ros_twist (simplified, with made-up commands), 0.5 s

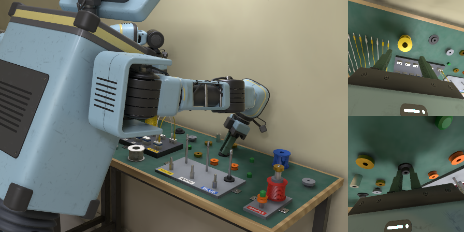R 609 -115 20, -33 27 -90, -63 -77 0, 20. L 628 276 160, 0 1 -100, 0 -100 -1, 72. Base. Camera -593 -968 605, 70 64 -30, 68 -73 3

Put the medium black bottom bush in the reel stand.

right_twist: {linear: {x: -0.029, y: 0.004, z: 0.066}, angular: {x: -0.01, y: -0.01, z: 0.28}}
right_gripper: {position: 0.000}
left_twist: {linear: {x: 0.000, y: 0.000, z: 0.000}, angular: {x: 0.00, y: 0.00, z: 0.00}}
left_gripper: {position: 0.072}
cmd_vel: {linear: {x: 0.000, y: 0.000}, angular: {z: 0.000}}
